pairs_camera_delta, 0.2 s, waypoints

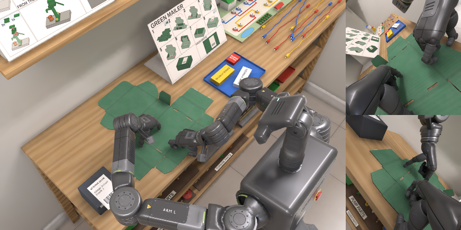R 38 149 1377, -9 56 82, -92 -37 15, 28, tips 17 17 107, 16 76 108, 6 44 74, -10 40 66, -22 39 59. L -92 86 1404, -2 57 82, -64 62 -45, 68, tips 16 11 123, 15 -99 125, 6 -44 74, -10 -40 66, -22 -39 59. Base. Camera 2018, 2 -59 -81

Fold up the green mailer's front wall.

R: position x=-3 y=-4 z=+2 rotation rx=+0.1 ry=+0.0 rz=+0.2 grip=-16 thumb thumb_x=-3 thumb_y=+4 thumb_z=-4 index index_x=+0 index_y=+0 index_z=+0 middle middle_x=+0 middle_y=+0 middle_z=+0 ring ring_x=+0 ring_y=+0 ring_z=+0 little little_x=+0 little_y=+0 little_z=+0 | L: position x=+1 y=+17 z=+15 rotation rx=-1.0 ry=+0.7 rz=+0.1 grip=-15 thumb thumb_x=+3 thumb_y=-5 thumb_z=+1 index index_x=+3 index_y=+10 index_z=+2 middle middle_x=+0 middle_y=+0 middle_z=+0 ring ring_x=+0 ring_y=+0 ring_z=+0 little little_x=+0 little_y=+0 little_z=+0 | base forward=+0 left=+0 turn_left=+0.0
